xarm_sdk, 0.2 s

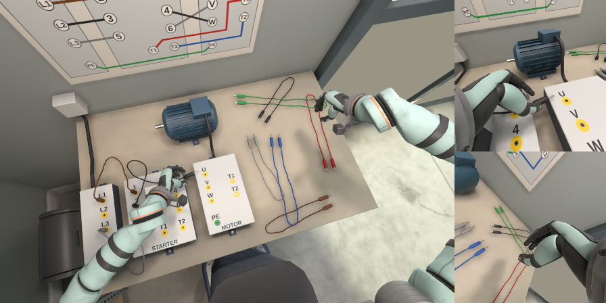R 555 -299 226, 0 0 -100, 100 0 0, 19, tips 13 24 104, 18 55 105, 3 55 105. L 515 135 75, 10 -59 -80, -99 -17 0, 10, tips 12 -23 104, 13 -55 105, 5 -36 63. Base. Camera 331 86 781, 30 -14 -94, -27 -96 6
right.set_servo_cartesian([555.0, -298.9, 225.7, 180.0, -0.1, 89.9])
right.set_gripper_position(201)
right.move_thumb(12.9, 23.5, 104.3)
right.move_index(17.7, 54.9, 105.3)
right.move_middle(3.5, 55.4, 105.4)
left.set_servo_cartesian([514.8, 135.4, 75.0, 179.7, -37.0, -80.0])
left.set_gripper_position(105)
left.move_thumb(12.5, -23.2, 104.4)
left.move_index(12.6, -55.1, 105.3)
left.move_middle(5.2, -36.5, 62.7)
base.move(0.0, 0.0, 0.0)

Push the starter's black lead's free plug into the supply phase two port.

right.set_servo_cartesian([555.2, -298.7, 225.8, 180.0, 0.0, 89.9])
right.set_gripper_position(208)
right.move_thumb(12.7, 22.8, 104.7)
right.move_index(17.7, 55.2, 105.7)
right.move_middle(3.5, 55.6, 105.4)
left.set_servo_cartesian([515.6, 131.5, 66.6, 180.0, -37.5, -80.2])
left.set_gripper_position(108)
left.move_thumb(12.7, -23.0, 104.5)
left.move_index(13.1, -55.4, 105.7)
left.move_middle(4.8, -36.5, 62.7)
